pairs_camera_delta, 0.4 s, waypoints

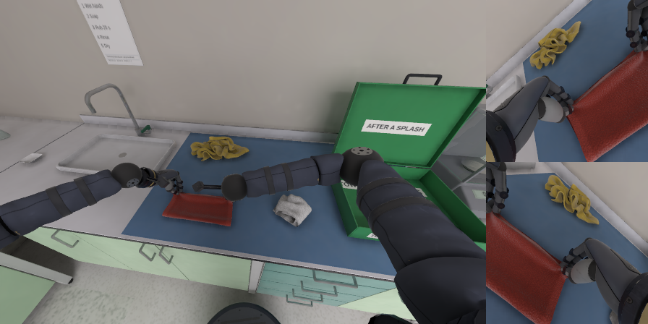R -60 138 639, -10 73 67, -3 -68 73, 0, tips 16 45 122, 21 53 125, 4 54 126, -13 48 121, -28 50 110. L -266 118 660, 10 75 65, -31 65 -70, 0, tips 16 -42 123, 21 -56 126, 4 -55 125, -12 -50 122, -27 -52 109. Base. Head -6 43. Camera 1477, 0 -73 -68

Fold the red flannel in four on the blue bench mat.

R: position x=+0 y=+0 z=-1 rotation rx=+0.4 ry=+0.0 rz=-0.1 grip=+8 thumb thumb_x=-1 thumb_y=-13 thumb_z=+2 index index_x=-1 index_y=+9 index_z=+1 middle middle_x=+0 middle_y=+9 middle_z=+0 ring ring_x=+0 ring_y=+10 ring_z=+1 little little_x=-1 little_y=+11 little_z=+1 | L: position x=+0 y=+0 z=+0 rotation rx=+0.3 ry=+0.1 rz=+0.2 grip=+9 thumb thumb_x=-1 thumb_y=+9 thumb_z=+0 index index_x=+1 index_y=-7 index_z=-1 middle middle_x=+0 middle_y=-9 middle_z=+0 ring ring_x=-1 ring_y=-14 ring_z=+1 little little_x=-1 little_y=-10 little_z=+1 | base forward=+0 left=+0 turn_left=+0.0 | head pan=-0.2 tilt=+0.0
